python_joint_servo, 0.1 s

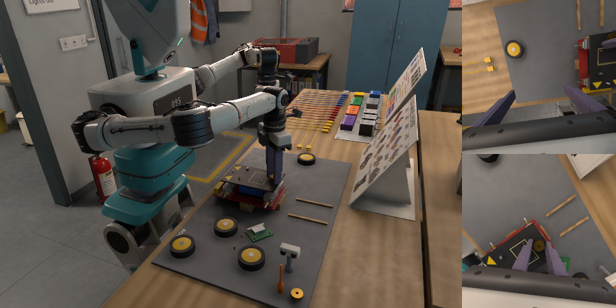R joints 100 2 -96 79 -78 86 -150, 446 57 114, 0 0 -100, 72 -69 0, 33. L joints 118 71 -100 126 107 -98 -125, 339 294 176, 0 0 -100, -1 -100 0, 128. Torso joints 370. Base. Camera 732 -789 658, -41 79 -46, 90 43 -5
right.servo_j([1.753, 0.029, -1.679, 1.374, -1.370, 1.504, -2.622])
right.gripper.move(0.033)
left.servo_j([2.067, 1.240, -1.752, 2.204, 1.874, -1.711, -2.180])
left.gripper.move(0.128)
torso.move(0.370)
base.move(0.000, 0.000, 0.000)

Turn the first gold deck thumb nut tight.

right.servo_j([1.751, 0.029, -1.677, 1.373, -1.373, 1.506, -2.664])
